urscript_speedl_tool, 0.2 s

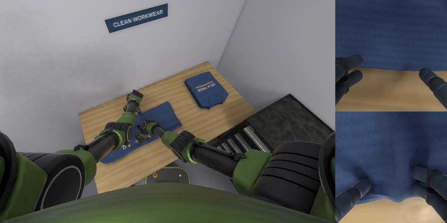R -180 1003 279, 0 100 0, 88 0 48, 52, tips 0 -35 145, 12 34 146, -12 34 146. L -269 945 457, -1 100 0, -88 -1 -48, 74, tips 0 46 145, 12 -45 147, -12 -45 146. Base. Head 0 62. Camera 1023, 0 88 47, 100 0 0

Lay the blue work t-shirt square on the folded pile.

speedl(in_tool([0.000, 0.000, 0.000, 0.00, 0.00, 0.00]), a=5) # right
rq_move(152) # right
set_thumb([0.000, 0.000, 0.000]) # right
set_index([0.000, 0.000, 0.000]) # right
set_middle([0.000, 0.000, 0.000]) # right
speedl(in_tool([0.000, -0.001, 0.031, 0.00, 0.00, 0.00]), a=5) # left
rq_move(106) # left
set_thumb([0.000, 0.000, 0.000]) # left
set_index([0.000, 0.000, 0.000]) # left
set_middle([0.000, 0.000, 0.000]) # left
set_base([0.000, 0.000, 0.00])
set_head([0.00, 0.00])
